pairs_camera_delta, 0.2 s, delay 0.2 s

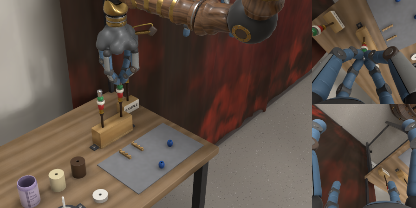R 184 -287 1488, 0 84 55, -73 37 -57, 195, tips 0 -110 179, 109 0 179, 0 109 179, -109 0 179. L -115 -82 1303, -1 83 55, 89 26 -38, 8, tips 0 13 176, 15 0 177, 0 -14 178, -13 0 177. Camera 852, 0 -84 -55

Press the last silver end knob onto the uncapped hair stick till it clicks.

R: position x=+0 y=+0 z=+0 rotation rx=+0.1 ry=+0.0 rz=+0.0 | L: position x=+0 y=+2 z=+2 rotation rx=+1.4 ry=+0.0 rz=+0.0 grip=-8 thumb thumb_x=+0 thumb_y=-25 thumb_z=-18 index index_x=-40 index_y=+0 index_z=-32 middle middle_x=+0 middle_y=+39 middle_z=-32 ring ring_x=+40 ring_y=+0 ring_z=-32
